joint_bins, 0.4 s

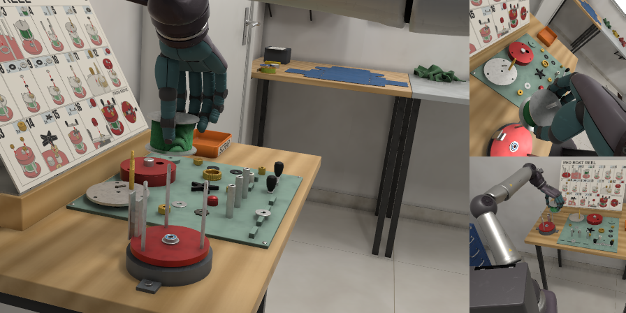R joints -30 51 -70 63 10 85 79, 595 -135 163, 0 0 -100, -26 -97 0, 48, tips 15 14 124, 22 79 126, 4 74 125, -13 71 122, -28 73 109. Torso joints 520. Base. Camera 588 554 339, -10 -95 -29, -99 8 8

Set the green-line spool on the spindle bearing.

120 134 129 122 132 145 151 87 128 128 128 128 128 128 128 128 128 128 128 128 128 128 128 128 128 128 128
